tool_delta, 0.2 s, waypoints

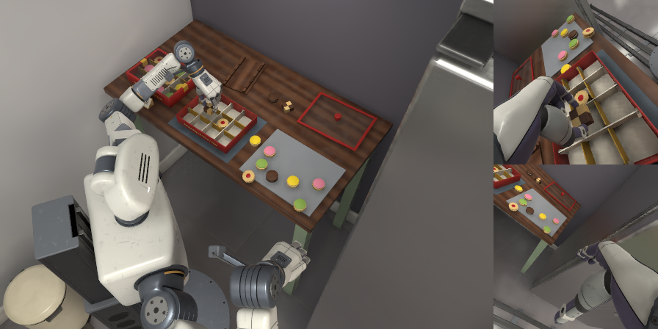R 53 903 312, 0 100 0, 58 0 81, 96, tips 15 -12 123, 21 106 124, 4 106 125, -13 107 122, -28 104 102. L -154 1165 1029, 0 100 0, -78 0 62, 19, tips 15 -23 124, 15 -70 125, 6 -44 66, -10 -42 59, -22 -41 54. Base. Camera 1238, -1 83 55, 100 1 0

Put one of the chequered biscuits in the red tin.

R500500500 L500500500500500500485t500495499i500504499m500500500r500500500l501501500 B500500500
